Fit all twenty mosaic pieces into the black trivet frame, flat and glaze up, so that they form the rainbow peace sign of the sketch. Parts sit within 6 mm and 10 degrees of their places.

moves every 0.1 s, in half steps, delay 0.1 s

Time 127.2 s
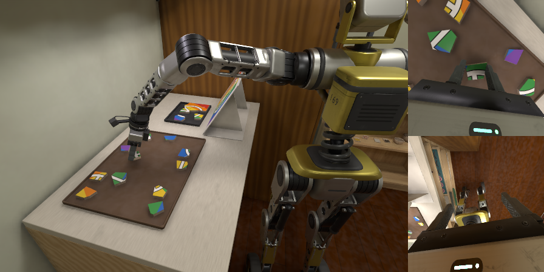C533 R649549488500600499600500494110e712527476 L431634428467594497489500599045e492533400

L531498625500524500500e482514541
L531498625500526500500e485522537
L531498627502526500500e482528545
L531500625500524500500e484532549
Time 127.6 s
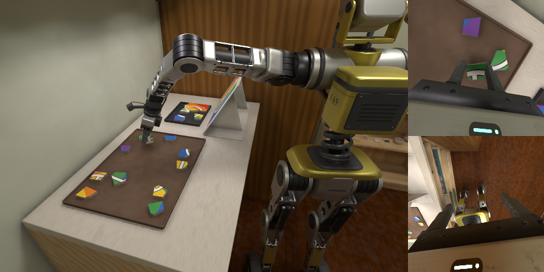C533 R649549488500600499600500494110e712527476 L438633456468595503509500600045e489538410

L531500627500524500500
L533500627500524500500
L533500625502524502500
L531500625502524502500
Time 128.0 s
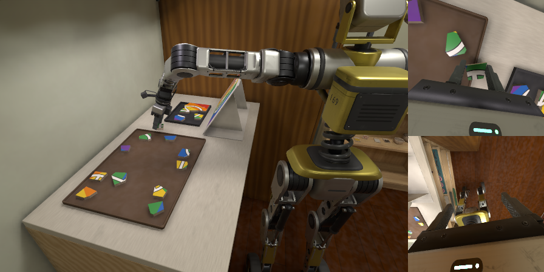C533 R649549488500600499600500494110e712527476 L446633484469595508527500596045e486546423

L531500627500524500500
L533500627500524500500
L531500623502524500500
L530500613502522500500
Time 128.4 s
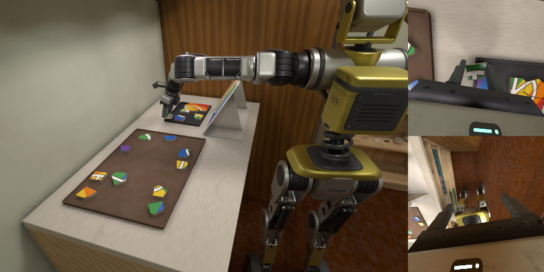C533 R649549488500600499600500494110e712527476 L453634512471595514544500590045e488558442

L526500601500520502500e529528583
L521504581500516502500
L514508557502512500500
L507512530502506500500
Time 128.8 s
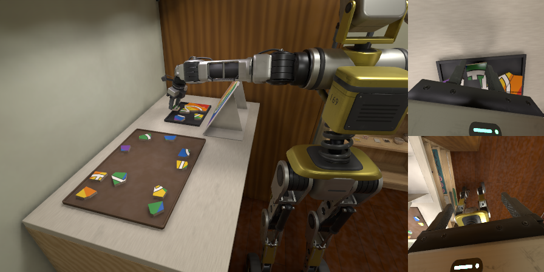C533 R649549488500600499600500494110e712527476 L459634533473595518556500583045e494563457

L503512514
hold
hold
hold
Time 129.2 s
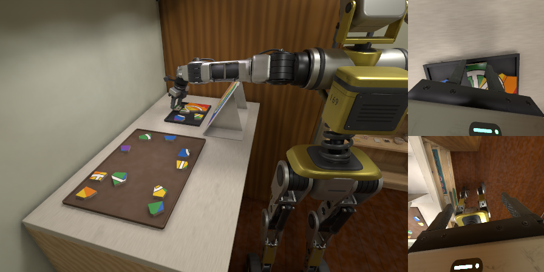C533 R649549488500600499600500494110e712527476 L460636536473594519558500582045e496564459

hold
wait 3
L498500502500502500500
L498502504
L500508504
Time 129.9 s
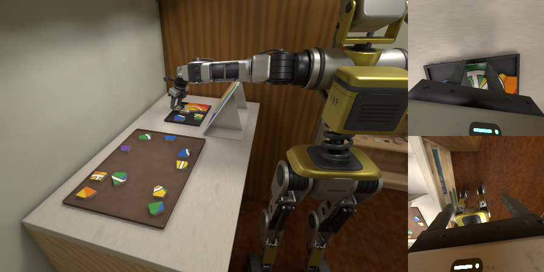C533 R649549488500600499600500494110e712527476 L459636536474595519558500581045e496564460

L500510502
L500506500
L500502500
hold
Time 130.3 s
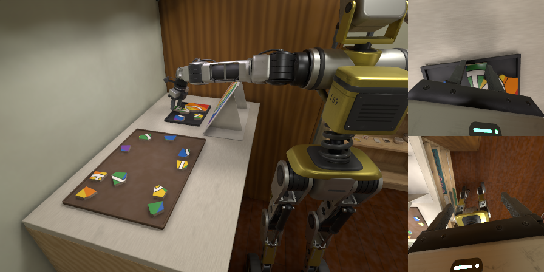C533 R649549488500600499600500494110e712527476 L459638536474594519558500581045e496565460

hold
L498510498
L498516498
L498512500
hold
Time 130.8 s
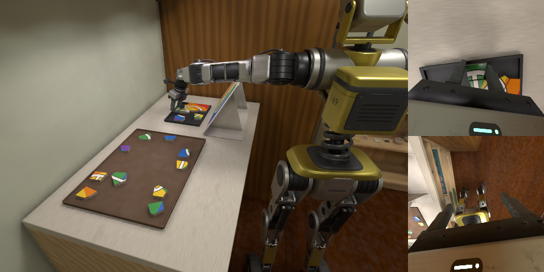C533 R649549488500600499600500494110e712527476 L459640536474595519558500581045e497566461

hold
hold
L500500498498500500514
L500500500498500500507
hold
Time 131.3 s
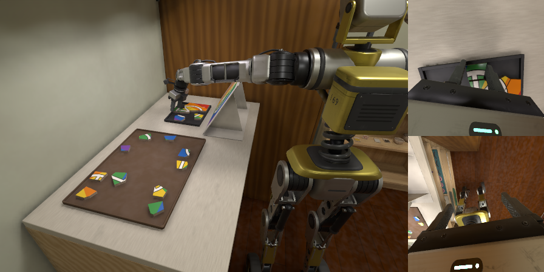C533 R649549488500600499600500494110e712527476 L459640536474595518558500581059e497566461

hold
hold
hold
L500492498
L498484496502500500500
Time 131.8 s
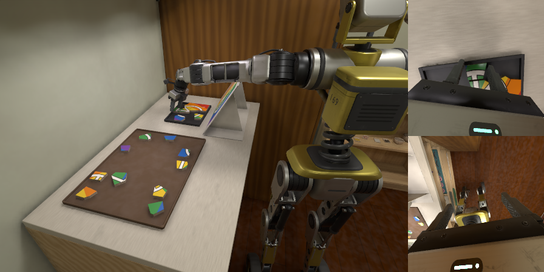C533 R649549488500600499600500494110e712527476 L459640536474595518558500581052e497566461

L495474484
L491468468
L484470443
L479478423
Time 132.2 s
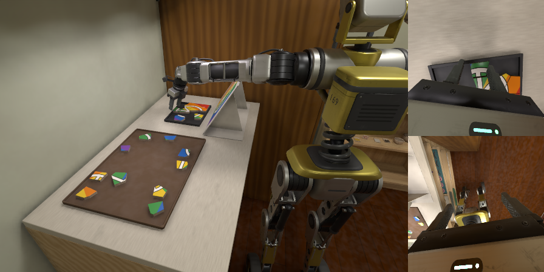C533 R649549488500600499600500494110e712527476 L458634531473594519558500581052e492561452

L475488411
L475496409
L477500423
L482500441
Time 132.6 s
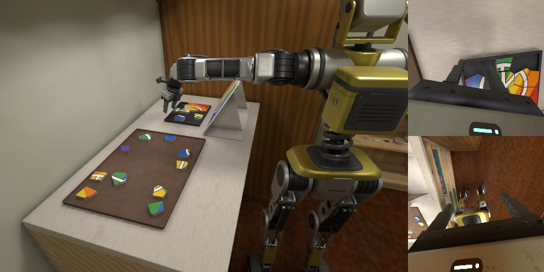C533 R649549488500600499600500494110e712527476 L452632512473594519558500581052e487554435

L491502464
L497502482
hold
hold
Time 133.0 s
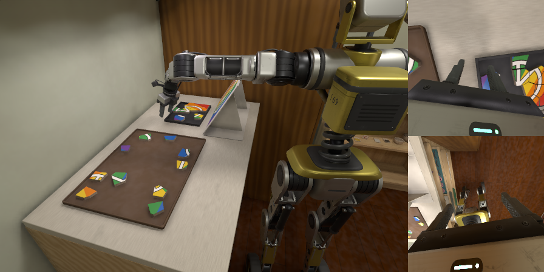C533 R649549488500600499600500494110e712527476 L450632505473594519558500581052e486551431

hold
B496500501
B485500502
B470500504
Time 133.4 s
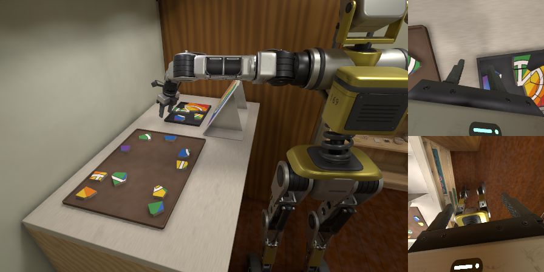C533 R649549486500600499600500494110e712527474 L450632502474595519558500581052e486552428

B456500506
B448500507
B445499508
L500500500 B448499508
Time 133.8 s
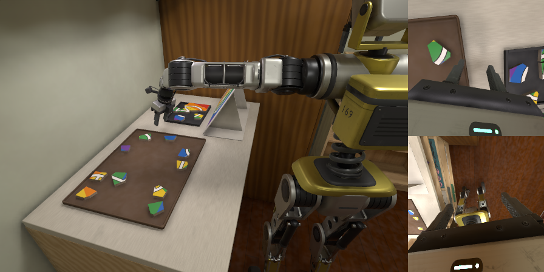C533 R646548464500600499600500497110e709527454 L447632476473595519556500583052e485551404

B456500506
B468500504
B483500503
hold
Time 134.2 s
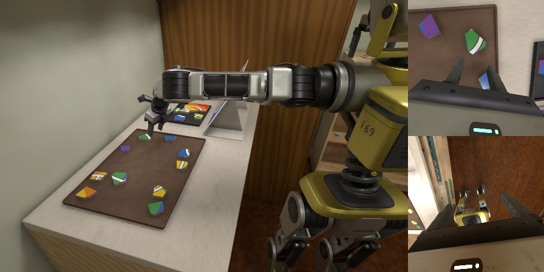C533 R645548449500600500600500498110e708527441 L445632458473594519555499583052e484551387

hold
hold
hold
hold
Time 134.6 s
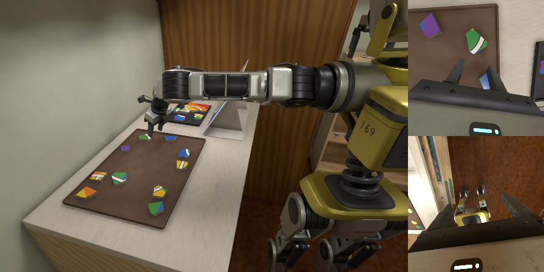C533 R645549450500600499600500498110e708527441 L445632459473595518555500583052e484551387

hold
hold
L498500496
L495500492
L488500477502498502500
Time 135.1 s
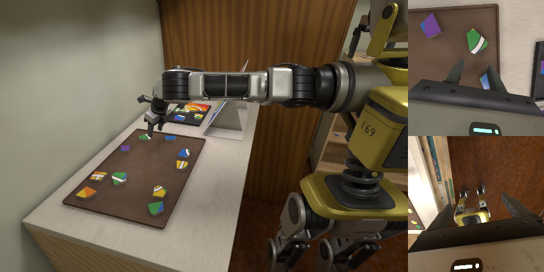C533 R645549450500600499600500498110e708527441 L445632459473595518555500583052e484551387

L477500460502498504500
L465500437504498504500
L454500418504496504504
L446500401504494506500
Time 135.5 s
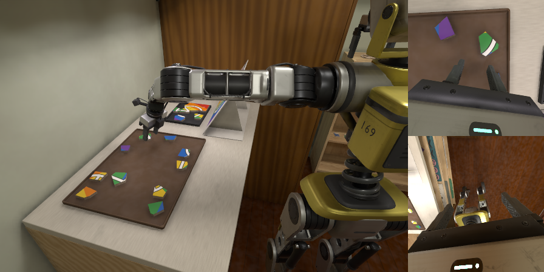C533 R645549450500600499600500498110e708527441 L438632448470593519553500584052e484546379

L440502393504496506500
L438504391504496506497
L436504391503494508500e509488459
L436504389505494508500e507504456
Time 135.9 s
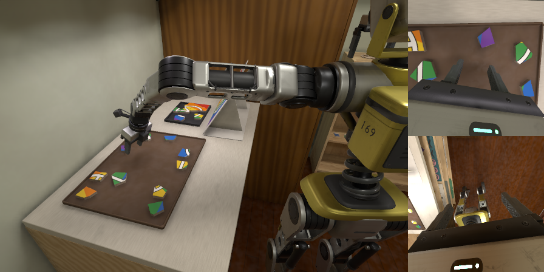C533 R645548450500600499600500498110e708527441 L425633424464591521550500586053e486540370

L438506389505494508500
L438504389503494508500
L438504393504496506500
L442504399504496506500
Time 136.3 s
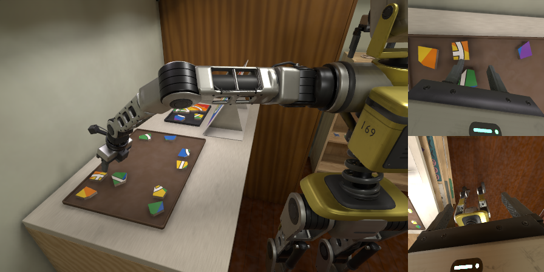C533 R645549450500600499600500498110e708527441 L411634399458588522546500589053e488546360

L451506410502496506500
L463506431500498506500
L472504452502498504500
L484502473502498504500
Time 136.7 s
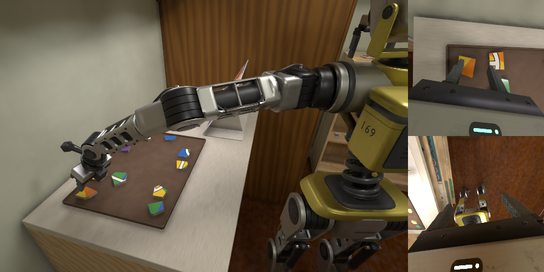C533 R645548450500600499600500498110e708527441 L401635382454586523544500590053e489556356

L493502487
hold
hold
hold
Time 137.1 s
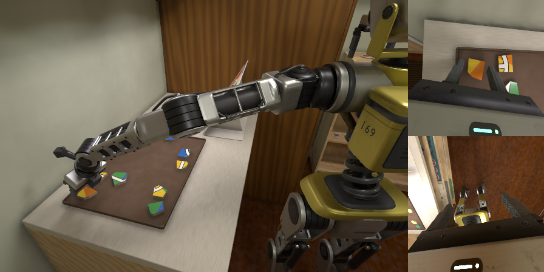C533 R645549450500600499600500498110e708527441 L399635379452585523544500590053e490557356

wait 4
L500500502
hold
hold
hold
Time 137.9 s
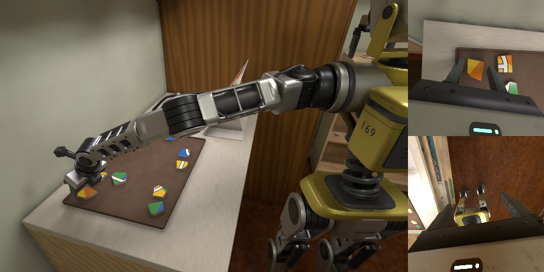C533 R645549450500600499600500498110e708527441 L399635379452585523543500590053e489557356

L500500502
L502504504
L502508504
L500512502500498500500
L500518500
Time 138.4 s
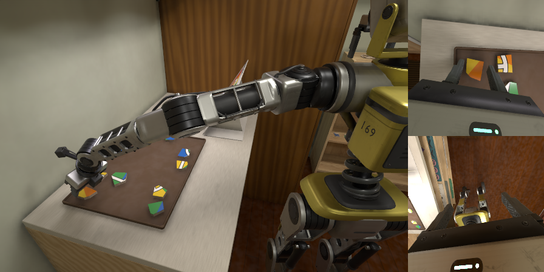C533 R645549450500600499600500498110e708527441 L399637380452585523543500590053e489557357

L500520500
L500516500
L500508500
hold
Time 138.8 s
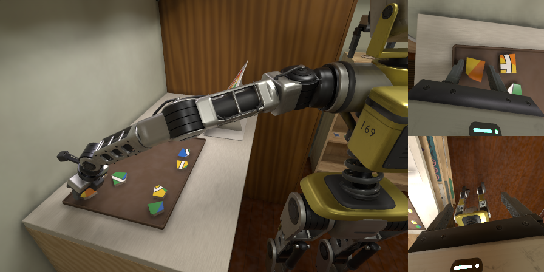C533 R645549450500600499600500498110e708527441 L399640380452585523543500590053e489560358

hold
L500502500500500500480
hold
L500500500
hold
